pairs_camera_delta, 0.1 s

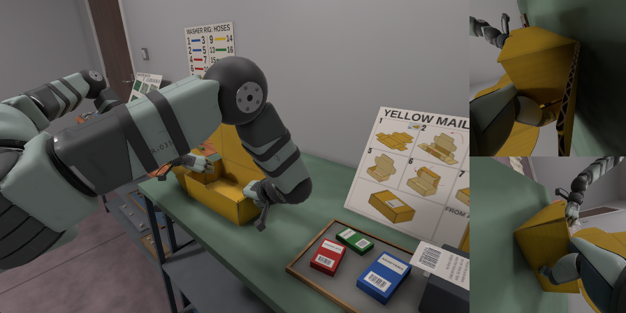R 65 141 745, 23 62 75, -69 -44 57, 3, tips 11 33 103, 17 48 103, 4 49 104, -10 51 102. L -79 51 912, 61 25 76, -75 -15 65, 0, tips 5 -31 104, 15 -41 104, 5 -38 52, -8 -36 47. Base. Camera 1317, -6 -91 -41

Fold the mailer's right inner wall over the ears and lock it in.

R: position x=+2 y=+17 z=+7 rotation rx=-0.1 ry=+0.4 rz=-0.7 grip=-3 thumb thumb_x=+8 thumb_y=+36 thumb_z=-24 index index_x=+0 index_y=-18 index_z=-9 middle middle_x=+0 middle_y=-11 middle_z=-6 ring ring_x=+0 ring_y=-5 ring_z=-2 | L: position x=+0 y=-4 z=-1 rotation rx=+0.0 ry=+0.1 rz=+0.1 grip=+1 thumb thumb_x=+0 thumb_y=+0 thumb_z=+0 index index_x=+0 index_y=-1 index_z=+0 middle middle_x=+0 middle_y=+0 middle_z=+1 ring ring_x=+0 ring_y=+0 ring_z=+0 | base forward=+0 left=+0 turn_left=+0.0
